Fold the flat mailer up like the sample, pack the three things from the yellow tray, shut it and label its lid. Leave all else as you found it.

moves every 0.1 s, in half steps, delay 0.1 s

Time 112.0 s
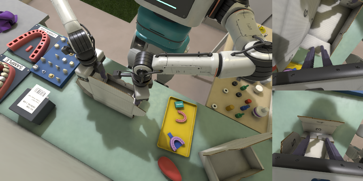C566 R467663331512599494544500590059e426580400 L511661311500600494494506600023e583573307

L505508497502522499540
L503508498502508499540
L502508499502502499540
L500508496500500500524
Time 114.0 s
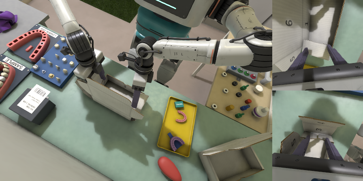C566 R467663330512599494545500589059e426580400 L509659310494594467519534592074e579566310

R501516502501502502500 L502502499505488504500
R503522501502502503500 L502496499511476507500
R501524502502502503500 L500492500515470510500
L499488498515468510500
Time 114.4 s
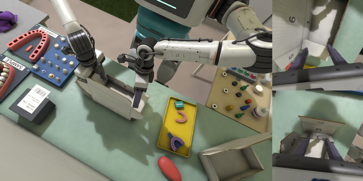C566 R467664329511599493547501588058e426580399 L510658310494596473504527596074e581567309

R501524502503500501500 L498490497518468511500
L500490496518470511500
L501492495517470509500
L502494496517470509500
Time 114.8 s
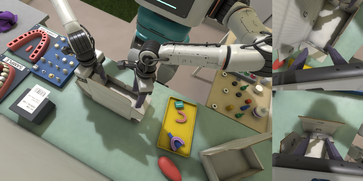C566 R467664329511599494547501588058e427580399 L510656310492598484479514597074e586569308

L503496494517470509500e523504496
L505496493517470509471
L507498492518468508500
L506502490518468508500
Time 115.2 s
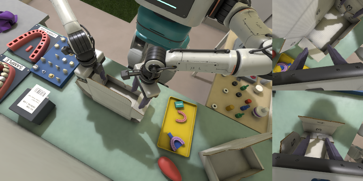C566 R467664329511599494547501588058e427580399 L511654309489599495457500590068e592571306

L507504489517470509500
L510504490517470509500
L510504490517470509500
L507504489517470509500
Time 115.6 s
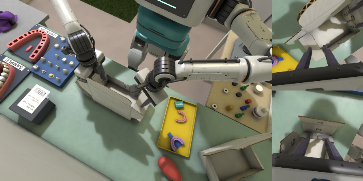C566 R467664329511599494547501588058e427580399 L514655307482598504437486577045e599574305

L509506488517470509500e532510500
L509508488517470509500e531510501
L507512489518470511500e533514502
L507520492518472511500e535524501
